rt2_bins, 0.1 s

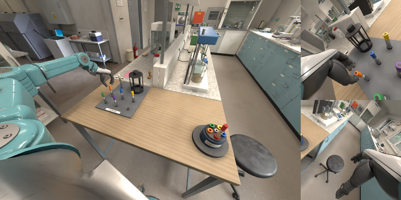R 414 -419 315, 0 0 -100, 100 0 0, 96, tips 15 -12 123, 21 106 124, 4 106 125. L 465 628 125, 0 0 -100, -100 0 0, 25, tips 15 -27 124, 24 -67 126, 6 -67 125. Base. Head 34 42. Camera 123 47 515, 62 42 -67, 56 -83 0

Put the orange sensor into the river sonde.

0 128 128 128 128 128 128 0 128 128 128 128 128 128 128 128 128 128 128 123 127 130 128 199 128 125 128 128 131 128 128 131 128 128 128 128 128 128
